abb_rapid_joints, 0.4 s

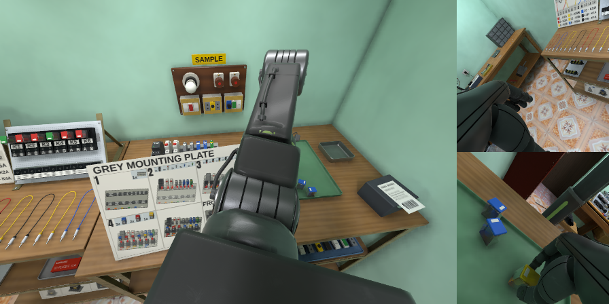R joints 6 110 -101 83 -10 61 -15, -13 -575 841, -1 0 -100, -30 95 0, 13, tips 12 21 105, 12 57 106, 6 37 62, -9 34 55, -18 33 50. L joints 140 61 -123 114 87 -68 52, 507 257 1161, 0 0 -100, -100 0 0, 81, tips 13 10 103, 18 -89 104, 3 -90 105, -11 -90 102, -24 -88 86. Torso joints 731. Base. Head -75 43. Camera 73 -81 1406, 19 -71 -68, -97 -26 0
T_ROB_R: MoveAbsJ [5.8,109.5,-100.9,83.1,-10.2,61.3,-14.6], vmax, fine, tool0;
T_ROB_R: g_MoveTo 13.4;
T_ROB_R: Set_thumb [12.4,21.2,104.9];
T_ROB_R: Set_index [12.5,57.4,105.6];
T_ROB_R: Set_middle [5.5,36.9,62.4];
T_ROB_R: Set_ring [-8.6,33.9,55.2];
T_ROB_R: Set_little [-18.1,32.7,49.7];
T_ROB_L: MoveAbsJ [140.2,60.6,-122.8,114.1,87.3,-68.1,52.2], vmax, fine, tool0;
T_ROB_L: g_MoveTo 80.6;
T_ROB_L: Set_thumb [12.6,10.4,103.3];
T_ROB_L: Set_index [17.7,-89.0,104.3];
T_ROB_L: Set_middle [3.4,-89.5,105.2];
T_ROB_L: Set_ring [-10.5,-90.1,102.1];
T_ROB_L: Set_little [-23.7,-87.9,85.7];
Set_torso [730.6];
Set_base [0.0,0.0,0.0];
Set_head [-75.0,43.0];

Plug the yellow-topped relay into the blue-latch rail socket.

T_ROB_R: g_MoveTo 0.0;
T_ROB_R: Set_thumb [13.3,28.5,103.1];
T_ROB_R: Set_index [13.4,49.1,104.0];
T_ROB_R: Set_middle [5.5,37.0,62.5];
T_ROB_R: Set_ring [-8.7,33.8,54.8];
T_ROB_R: Set_little [-17.7,32.7,49.4];
Set_base [-0.1,0.0,0.0];
